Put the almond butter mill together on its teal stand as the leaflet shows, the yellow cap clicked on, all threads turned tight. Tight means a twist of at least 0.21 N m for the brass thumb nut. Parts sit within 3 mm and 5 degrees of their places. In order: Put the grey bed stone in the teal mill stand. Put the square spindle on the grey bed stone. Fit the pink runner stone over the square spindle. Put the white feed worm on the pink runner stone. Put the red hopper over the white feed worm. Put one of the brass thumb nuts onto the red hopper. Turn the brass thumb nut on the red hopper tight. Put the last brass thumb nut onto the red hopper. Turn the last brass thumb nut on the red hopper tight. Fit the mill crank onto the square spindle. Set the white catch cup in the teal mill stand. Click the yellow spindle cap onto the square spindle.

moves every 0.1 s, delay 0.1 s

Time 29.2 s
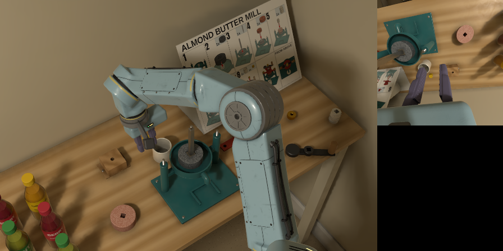C553 R464770427514597482420500440027e522692396

R465541476490497491540
R466542475490497492540
R470544475490496492531
R475545475491496492500
R483544476493497493500
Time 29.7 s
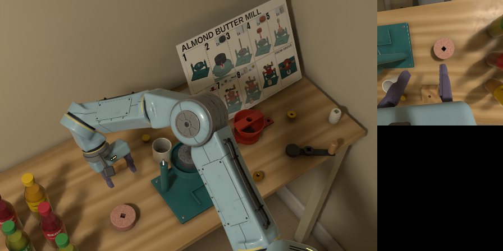C553 R443795413533587463425500433072e494718407

R491541478494498494500e477534506
R499532484497499497500
R504524488
R504511493
R502504498
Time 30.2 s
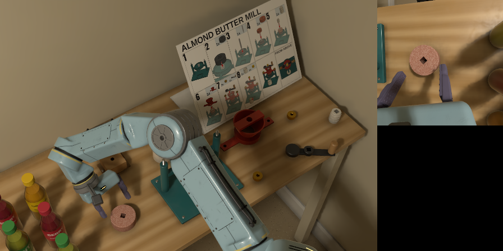C553 R440813403540582458427500431072e488728409

hold
hold
hold
R501502501
R502504501
R503505501
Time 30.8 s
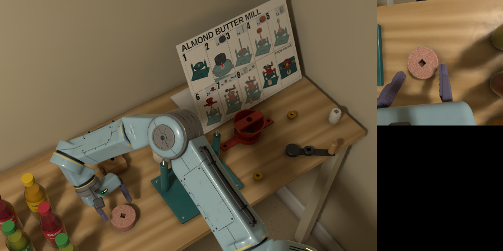C553 R441814403539582458427500432072e488728409

R503505499
R502505498
R502504498
R502504498
R502505498
